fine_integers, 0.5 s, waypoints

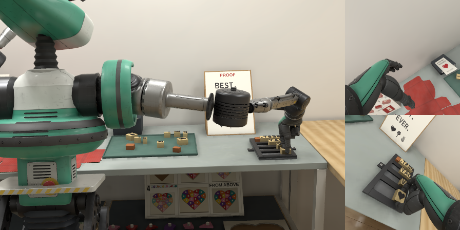R 336 -734 31, -3 -3 -100, 100 0 -3, 19, tips 15 22 124, 15 69 125, 7 45 63, -10 43 56, -22 42 50. L 587 51 401, 0 0 -100, -100 0 0, 96, tips 15 12 123, 21 -106 124, 4 -106 125, -13 -107 122, -28 -104 102. Base. Camera -1196 -367 551, 97 2 -25, 1 -100 -4
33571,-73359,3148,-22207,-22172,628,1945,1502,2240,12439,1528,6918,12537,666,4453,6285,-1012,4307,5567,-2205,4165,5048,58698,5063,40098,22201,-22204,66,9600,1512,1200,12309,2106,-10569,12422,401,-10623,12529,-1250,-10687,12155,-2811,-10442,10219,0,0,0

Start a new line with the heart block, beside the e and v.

33363,-73384,3633,-22206,-22167,632,2748,1488,1576,12441,1511,7617,12556,666,4404,6481,-1019,4218,5761,-2185,4116,5194,58693,5057,40103,22201,-22206,67,9600,1512,1200,12309,2106,-10568,12422,401,-10623,12529,-1250,-10687,12155,-2811,-10442,10219,1,2,-3
